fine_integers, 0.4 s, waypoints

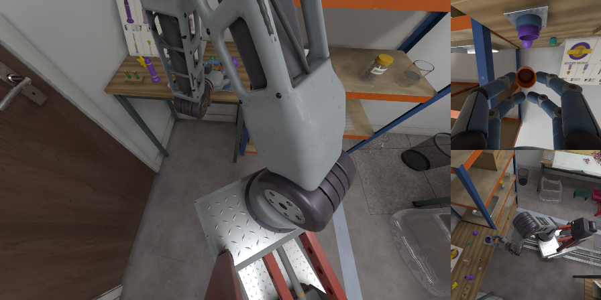R 796 -51 949, 73 -66 -21, 67 74 0, 28, tips 18 -22 147, 18 23 147, -18 9 142, -18 -9 142. Base. Head -25 62. Camera 287 163 1314, 43 -20 -88, -42 -91 0
79590,-5083,94931,6482,16905,-5294,2834,1841,-2178,14671,1842,2255,14655,-1842,881,14241,-1842,-856,14242,0,0,0,-4374,10825

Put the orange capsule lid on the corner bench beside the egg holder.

79611,-5082,94917,6474,16910,-5285,1385,1841,-1145,14358,1842,739,14205,-1842,955,14197,-1842,-930,14199,5372,-3222,611,-4368,10824
